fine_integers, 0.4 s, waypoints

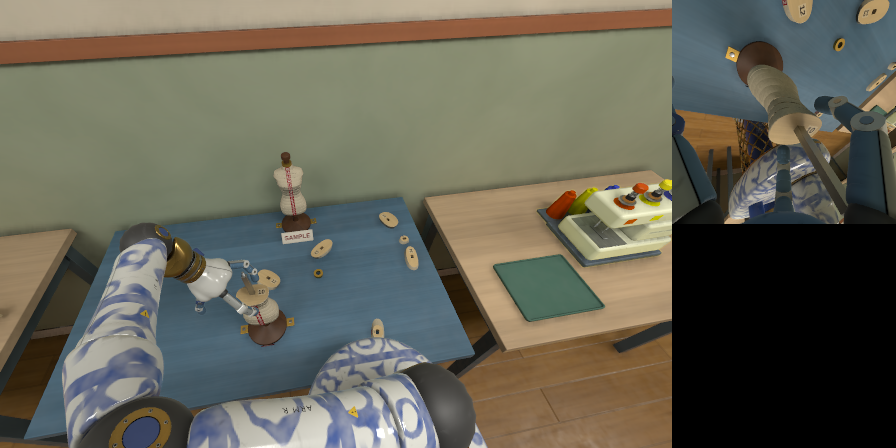R 349 302 193, 1 -43 -90, 2 -90 43, 121, tips 0 -111 127, 41 23 147, -41 23 147. Base. Camera 17 139 802, 65 -10 -76, -15 -99 0
34906,30241,19319,27015,288,20,12112,0,-11134,12661,4114,2319,14725,-4113,2300,14697,0,0,0

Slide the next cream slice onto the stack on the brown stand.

35365,33205,21319,27027,264,122,12055,0,-11120,12672,4118,2302,14741,-4062,2295,14685,42,-17,1
